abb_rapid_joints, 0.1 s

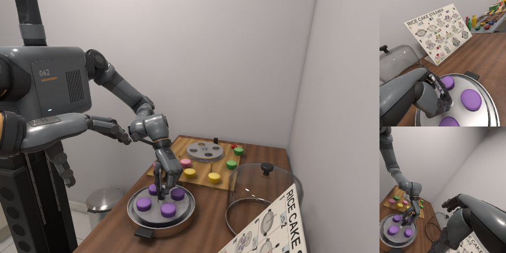R joints -8 46 35 130 109 -80 -34, 435 -290 332, 25 44 -86, 44 75 50, 96, tips 17 -13 122, 29 106 123, 6 107 125, -18 107 121. L joints 30 36 -58 115 30 -62 51, 477 -41 85, -17 -21 -96, -88 47 5, 7, tips 17 -30 123, 25 -63 125, 6 -45 64, -14 -43 57. Torso joints 762. Base. Camera 705 -627 544, -22 91 -35, 97 24 1
T_ROB_R: MoveAbsJ [-7.5,46.1,35.4,130.2,109.2,-79.9,-34.2], vmax, fine, tool0;
T_ROB_R: g_MoveTo 96.0;
T_ROB_R: Set_thumb [16.8,-12.7,121.9];
T_ROB_R: Set_index [29.1,106.0,123.5];
T_ROB_R: Set_middle [5.6,107.0,124.6];
T_ROB_R: Set_ring [-18.0,106.8,121.1];
T_ROB_L: MoveAbsJ [30.4,35.9,-58.5,115.3,29.7,-61.8,51.1], vmax, fine, tool0;
T_ROB_L: g_MoveTo 7.5;
T_ROB_L: Set_thumb [16.7,-29.9,123.5];
T_ROB_L: Set_index [25.0,-63.0,124.8];
T_ROB_L: Set_middle [5.6,-44.8,63.8];
T_ROB_L: Set_ring [-13.5,-42.5,56.5];
Set_torso [762.3];
Set_base [0.0,0.0,0.0];

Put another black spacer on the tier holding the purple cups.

T_ROB_L: MoveAbsJ [30.2,36.0,-58.5,115.1,29.5,-61.5,51.0], vmax, fine, tool0;
T_ROB_L: g_MoveTo 0.0;
T_ROB_L: Set_thumb [17.9,-40.5,120.3];
T_ROB_L: Set_index [24.0,-53.4,121.6];
T_ROB_L: Set_middle [5.6,-44.9,63.8];
T_ROB_L: Set_ring [-13.4,-42.1,56.8];
Set_base [0.1,0.0,0.0];
